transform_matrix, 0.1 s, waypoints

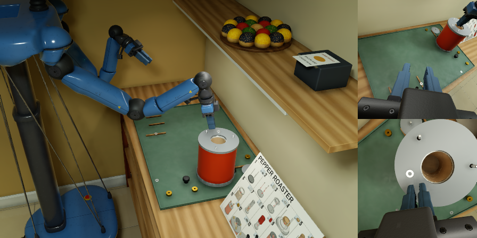R 681 -428 254, 21 -8 -98, -41 -91 -1, 9. L 501 53 375, 61 -58 -54, -62 -78 13, 28. Base. Camera 157 -1654 1156, 24 80 -55, 96 -28 1
right matrix: 0.890 -0.407 0.206 0.681 -0.398 -0.913 -0.084 -0.428 0.222 -0.007 -0.975 0.254; gripper: 0.009
left matrix: 0.499 -0.617 0.608 0.501 -0.256 -0.775 -0.577 0.053 0.828 0.133 -0.545 0.375; gripper: 0.028
base: 0.000 0.000 0.000

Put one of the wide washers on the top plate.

right matrix: 0.888 -0.410 0.210 0.692 -0.397 -0.912 -0.099 -0.429 0.232 0.005 -0.973 0.259; gripper: 0.010
left matrix: 0.503 -0.620 0.602 0.503 -0.266 -0.774 -0.574 0.053 0.822 0.129 -0.554 0.375
